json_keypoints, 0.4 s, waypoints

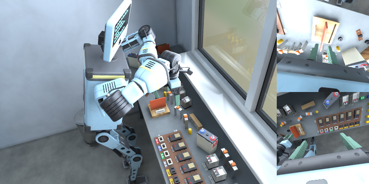R 329 -374 388, 0 0 -100, 0 -100 0, 110. L 307 -82 152, 20 0 -98, 1 100 1, 30. Base. Camera 97 -1125 1113, 7 76 -65, 96 -22 -15
{"right": {"points": [328.6, -374.3, 508.3, 328.9, -309.3, 388.3, 328.9, -439.3, 388.3]}, "left": {"points": [282.9, -82.3, 269.9, 307.1, -56.8, 152.5, 306.7, -106.8, 152.2]}, "base": [0.0, 0.0, 0.000]}

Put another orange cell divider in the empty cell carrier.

{"right": {"points": [328.7, -374.5, 508.1, 328.9, -309.5, 388.1, 328.9, -439.5, 388.1]}, "left": {"points": [284.3, -81.5, 214.6, 308.6, -57.0, 97.0, 308.6, -107.1, 97.2]}, "base": [-0.1, 0.0, 0.000]}
